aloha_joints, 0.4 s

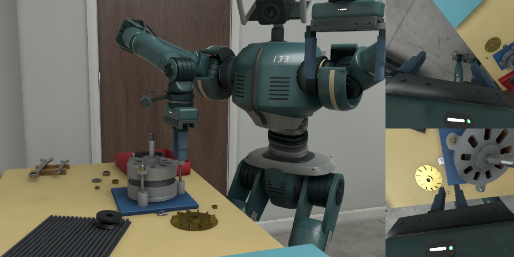R joints 114 21 -115 102 -71 71 103, 425 -53 143, 1 -1 -100, -48 -87 0, 23. L joints 141 52 -122 83 -62 104 -154, 455 352 356, 0 0 -100, 0 -100 0, 110. Torso joints 355. Base. Camera 1206 612 381, -77 -61 -17, -62 78 1
[2.461, 0.905, -2.131, 1.447, -1.084, 1.814, -2.690, 1.00, 1.988, 0.358, -1.999, 1.786, -1.237, 1.242, 1.794, 0.21, 0.355, 0.000, 0.000, 0.000]

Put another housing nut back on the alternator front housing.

[2.461, 0.904, -2.131, 1.447, -1.083, 1.814, -2.690, 1.00, 1.920, 0.280, -1.919, 1.858, -1.315, 1.249, 1.300, 0.21, 0.355, 0.000, 0.000, 0.000]
